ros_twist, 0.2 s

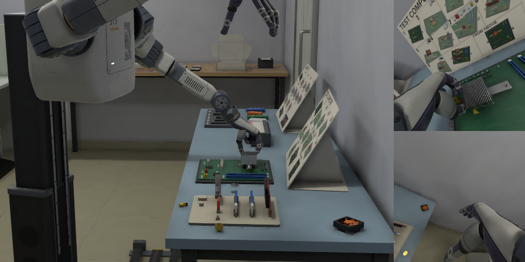R 451 16 1336, 0 0 -100, 100 0 0, 96, tips 15 -12 123, 21 106 124, 4 106 125, -13 107 122, -28 104 102. L 317 693 849, 0 0 -100, -90 -43 0, 24, tips 15 -27 124, 24 -66 125, 6 -67 126, -10 -40 66, -21 -39 60. Base. Camera 749 -1410 1431, -28 93 -23, 96 29 0

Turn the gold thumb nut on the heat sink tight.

right_twist: {linear: {x: 0.000, y: 0.000, z: 0.000}, angular: {x: 0.00, y: 0.00, z: 0.00}}
right_gripper: {position: 0.096}
right_thumb: {thumb_x: 0.000, thumb_y: 0.000, thumb_z: 0.000}
right_index: {index_x: 0.000, index_y: 0.000, index_z: 0.000}
right_middle: {middle_x: 0.000, middle_y: 0.000, middle_z: 0.000}
right_ring: {ring_x: 0.000, ring_y: 0.000, ring_z: 0.000}
right_little: {little_x: 0.000, little_y: 0.000, little_z: 0.000}
left_twist: {linear: {x: 0.028, y: 0.071, z: -0.004}, angular: {x: 0.00, y: 0.00, z: 0.00}}
left_gripper: {position: 0.023}
left_thumb: {thumb_x: 0.000, thumb_y: 0.000, thumb_z: 0.000}
left_index: {index_x: 0.000, index_y: 0.000, index_z: 0.000}
left_middle: {middle_x: -0.001, middle_y: 0.011, middle_z: -0.005}
left_ring: {ring_x: 0.000, ring_y: 0.000, ring_z: 0.000}
left_little: {little_x: 0.000, little_y: 0.000, little_z: 0.000}
cmd_vel: {linear: {x: 0.000, y: -0.002}, angular: {z: 0.00}}
